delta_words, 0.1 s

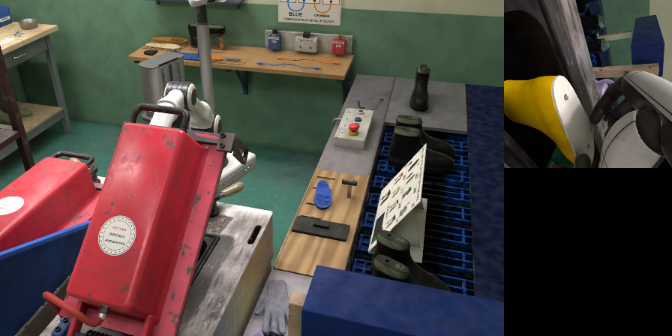R -278 982 1083, -21 75 -62, 95 1 -31, 31, tips 21 31 157, 23 103 158, 9 64 89, -14 61 80, -31 60 72. Base. Camera 1947, -2 52 85, 100 3 0

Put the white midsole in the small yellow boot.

R up 3 tipaway 0 open 1t499499501i499501502m500500500r500500500l501500500 B500500500
